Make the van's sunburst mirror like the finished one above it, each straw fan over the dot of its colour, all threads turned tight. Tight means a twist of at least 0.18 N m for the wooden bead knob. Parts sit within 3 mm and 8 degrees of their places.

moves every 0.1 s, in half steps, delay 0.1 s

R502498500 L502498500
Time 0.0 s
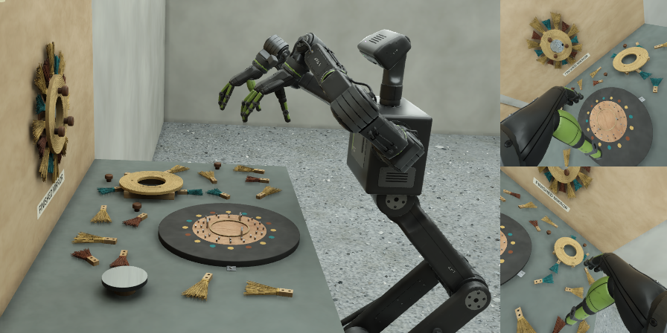C519 R499616749501600500400501493096t515488623i521606624m504606625r487607622l472604602e546597817 L518603669500600500600500507096t515512623i521394624m504394625r487393622l472396602e566579601

B502504500
B507513500
B514525499
B521537498
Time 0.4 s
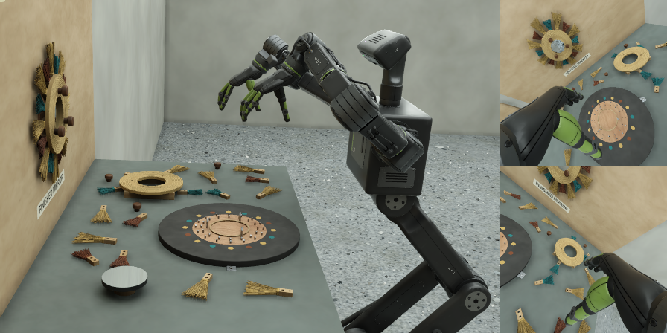C519 R497616746501600500400501493096t515488623i521606624m504606625r487607622l472604602e543597812 L516602666500600499600500507096t515512623i521394624m504394625r487393622l472396602e564579596

B526546498
B529552499
B530553499
B529551498
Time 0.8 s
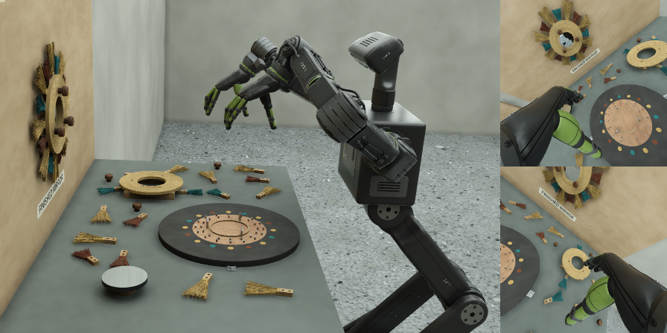C519 R486616721501600501400501493096t515488623i521606624m504606625r487607622l472604602e533597790 L504603641500600500600500506096t515512623i521394624m504394625r487393622l472396602e553579574

B526546498
B521539499
B515528499
B509516499
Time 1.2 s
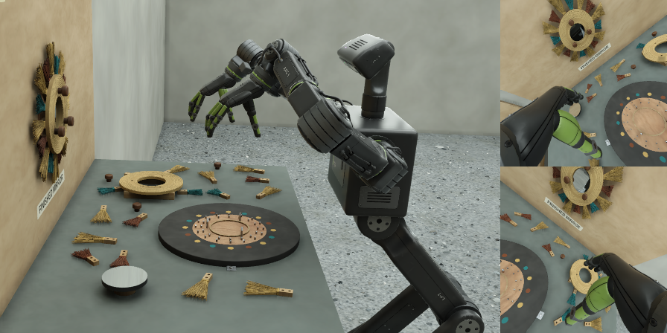C519 R478616704501600501400501494096t515488623i521606624m504606625r487607622l472604602e526597773 L496603624500600501600500506096t515512623i521394624m504394625r487393622l472396602e544579556

hold
hold
hold
hold
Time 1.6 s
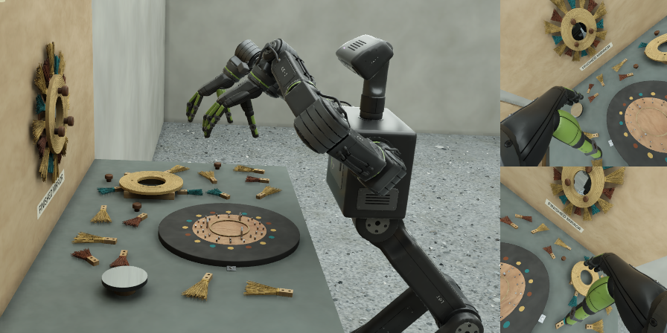C519 R478616705501600500400501494096t515488623i521606624m504606625r487607622l472604602e526597772 L496603625500600500600500506096t515512623i521394624m504394625r487393622l472396602e543578556

hold
hold
hold
hold
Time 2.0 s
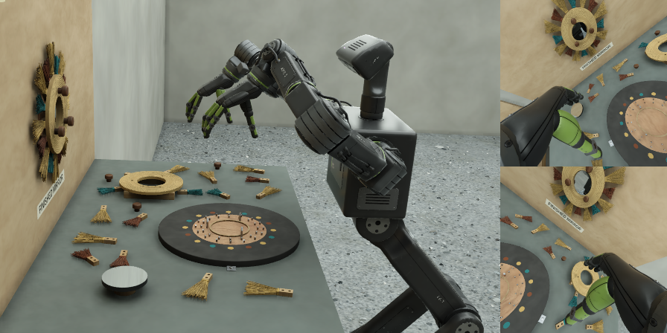C519 R477616703501600500400501494096t515488623i521606624m504606625r487607622l472604602e525597771 L495603623500600500600500506096t515512623i521394624m504394625r487393622l472396602e543579555

hold
Lt500501500i500499500
Lt500506498i500493497m500496498r500499499
Lt500514493i500484491m500489494r500492496l500496497
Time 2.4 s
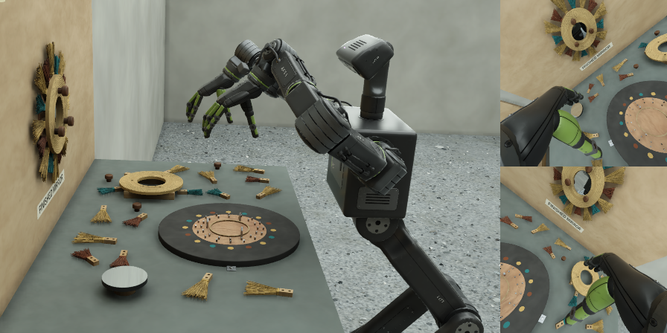C519 R477616704501600500400501494096t515488623i521606624m504606625r487607622l472604602e525597771 L495603624500600500600500506096t515513623i521394624m504393625r487393621l472396602e543579555

Lt502520487i500478485m500481487r500484490l499489492
Lt502519486i500481486m500481486r500482487l499485488
Lt499511491r500488490l498484486
Lt499504495i500495494m500493494r500493494
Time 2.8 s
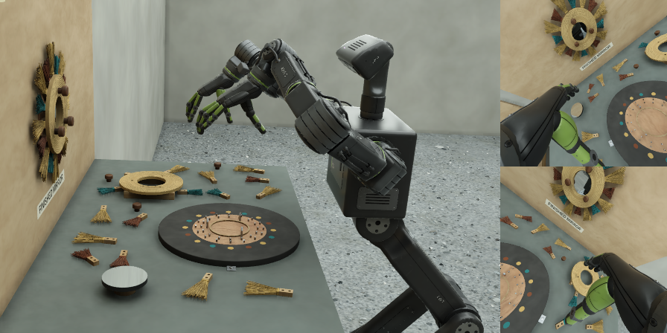C519 R477616704501600500400501494096t515488623i521606624m504606625r487607622l472604602e525597771 L495603624500600500600500506096t517535609i521372610m504373611r487375609l471382591e543579555

Lt499501497r500494495
Ll499496495
hold
Ri501500500r500494501l500499500
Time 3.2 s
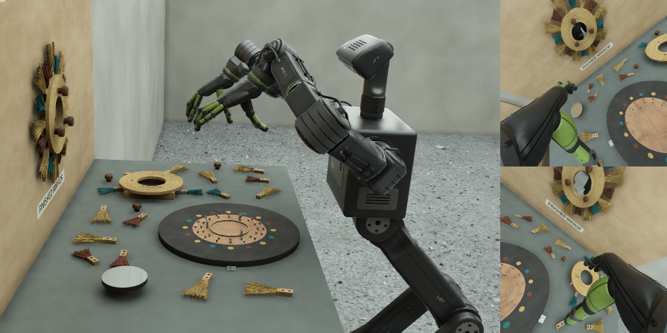C519 R477616704501600500400501494096t515488623i521606624m504606625r487607622l472604602e525597771 L495603624500600500600500506096t516536606i521370607m504370608r487369604l470376585e543579555

Ri502500500m501500500r500467498l502482507
Rm502500500r502438474l505451500
Ri502500500m502500500r502444453l507437475
Rr503467451l505454453
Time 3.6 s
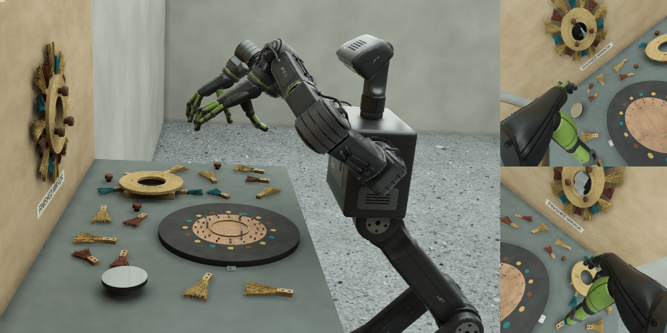C519 R477616704501600500400501494096t515488623i523605624m506606625r488547599l476556603e525597771 L495603624500600500600500506096t516536606i521370607m504370608r487369604l470376585e543579555

Rr502492471l503482460
Rl500499479
Rl501500496
R502498498r500501496l501501496
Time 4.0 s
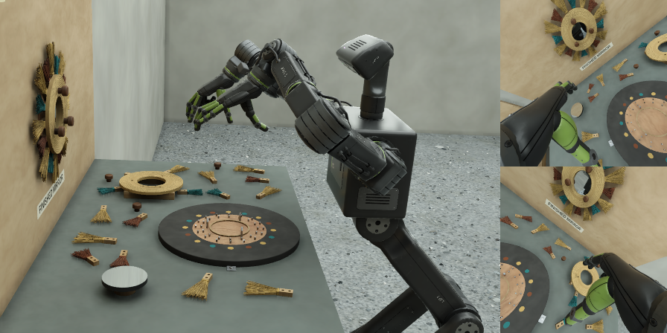C519 R477616704501600500400501494096t515488623i524605624m506606625r490539570l478538562e525597771 L495603624500600500600500506096t516536606i521370607m504370608r487369604l470376585e543579555

R502500496496500498500
R505504491491500495500r500500498l500500499
R510508483483500494500r500500499l500500499
R515510476475502489500
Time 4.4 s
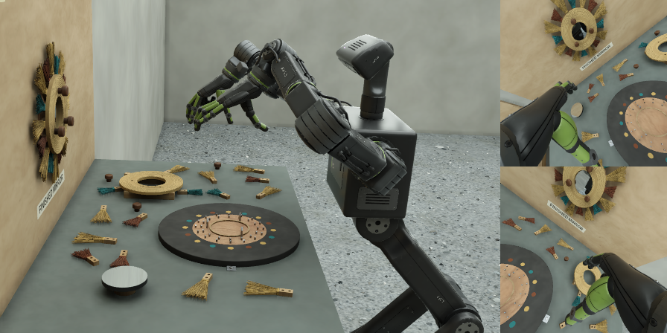C519 R478617701504600493400504494096t515488623i524605624m506606625r490540567l479539560e525598772 L495603624500600500600500506096t516536606i521370607m504370608r487369604l470376585e543579555

R518510468466502483500
R521508460458504479500
R528506455451506474500e510526517
R532498454444510469500e514530520
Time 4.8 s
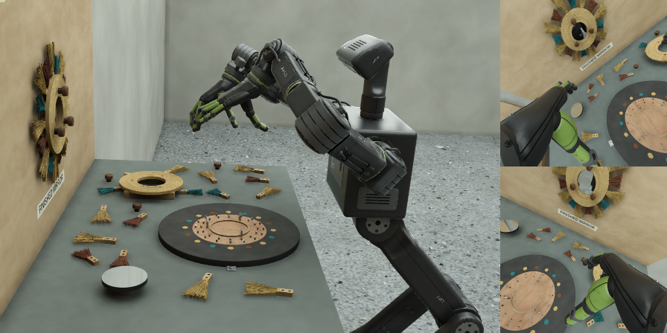C519 R483619692518592464402517494096t515488623i524605624m506606625r490540566l479539559e526603775 L495603624500600500600500506096t516536606i521370607m504370608r487369604l470376585e543579555

R534486452438512462500e515534522
R534474454433516455500
R531460460428520448500
R526446469423524440500
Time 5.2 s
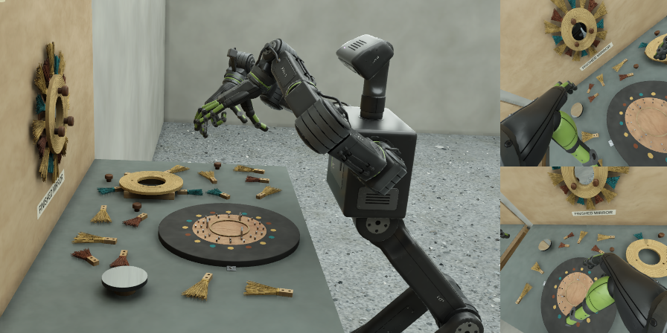C519 R490613680535554423411544491096t515488623i524605624m506606625r490540566l479539559e530611779 L495603624500600500600500506096t516536606i521370607m504370608r487369604l470376585e543579555

R517430480418526431500
R502418496417528425500
R486412518416528417500
R469410540413530410500
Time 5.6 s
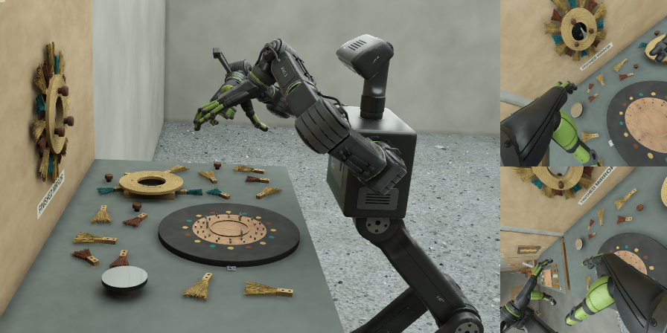C519 R490593679525480405441574469096t515488623i524605624m506606625r490540566l479539559e537619784 L495603624500600500600500506096t516536606i521370607m504370608r487369604l470376585e543579555

R451416564412530404500
R434430586410530400500
R422450607407528395500
R414476622405528395500
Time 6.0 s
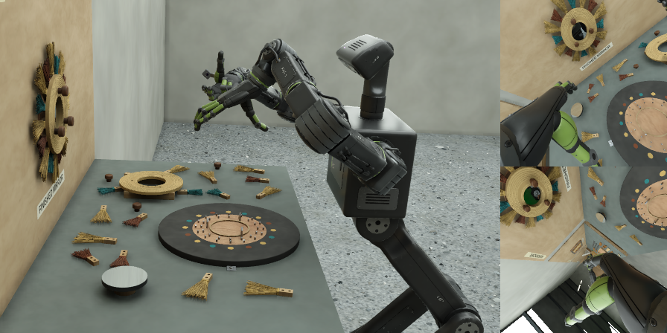C519 R474576698467426441485566426096t515488623i524605624m506606625r490540566l479539559e547624790 L495603624500600500600500506096t516536606i521370607m504370608r487369604l470376585e543579555

R412506634403528395500
R417536641400530396500
R428566640400532398500
R444590634402534401500e548490516
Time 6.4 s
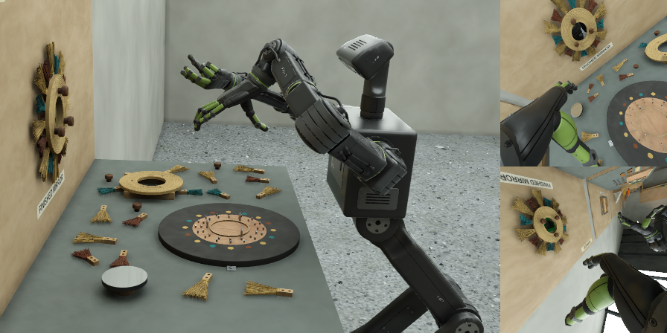C519 R454585731410457504493504400096t515488623i524605624m506606625r490540566l479539559e558625794 L495603624500600500600500506096t516536606i521370607m504370608r487369604l470376585e543579555

R466610625401536405500
R490622612405542411500
R514632595408548416500
R536632577414552418500
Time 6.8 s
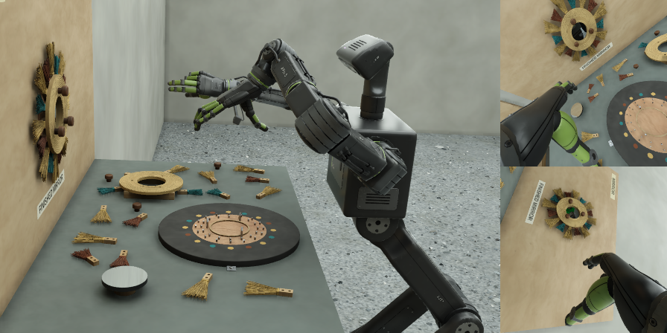C519 R451614757414537536450456426096t515488623i524605624m506606625r490540566l479539559e567620796 L495603624500600500600500506096t516536606i521370607m504370608r487369604l470376585e543579555

R547618560429548426500
R541590546455534442500
R532564534474520452500
R529550524481510459500
